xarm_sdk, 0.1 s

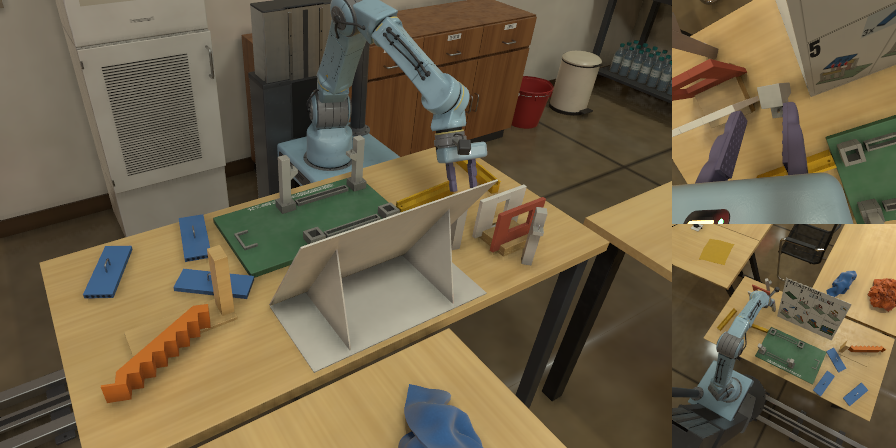R 666 -29 163, 49 -10 -86, -19 -98 0, 38. Base. Camera 1395 -780 809, -68 42 -60, 51 86 2
arm.set_servo_cartesian([665.6, -29.0, 162.7, -180.0, -30.3, -11.3])
arm.set_gripper_position(454)
base.move(0.0, 0.0, 0.0)

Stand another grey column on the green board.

arm.set_servo_cartesian([673.1, -32.4, 148.6, -180.4, -30.5, -11.5])
